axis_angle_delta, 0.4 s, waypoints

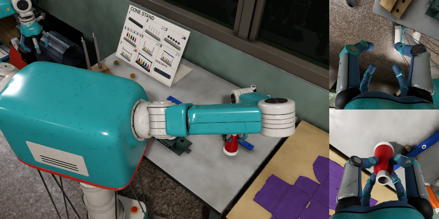R 298 -490 119, -1 0 -100, 92 -39 -1, 32, tips 0 -23 122, 22 0 123, 0 22 122, -25 0 122. L 359 393 325, 1 0 -100, 66 -75 0, 58, tips 0 35 123, 35 0 123, 0 -36 123, -36 0 123. Base. Camera -545 -482 1116, 65 22 -72, 31 -95 -1

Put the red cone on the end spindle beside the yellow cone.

right position: 5.1 13.1 4.6; rotation: -0.02 -0.04 1.00 7.3; gripper: 1.8; thumb: 0.0 2.8 -1.8; index: -4.1 0.0 -3.2; middle: 0.0 -3.9 -2.9; ring: 4.2 0.0 -3.0
left position: 0.0 0.0 0.0; gripper: 5.8; thumb: 0.0 0.1 0.0; index: 0.1 0.0 0.0; middle: 0.0 0.0 0.0; ring: 0.0 0.0 0.0
base: 0.0 0.0 0.0
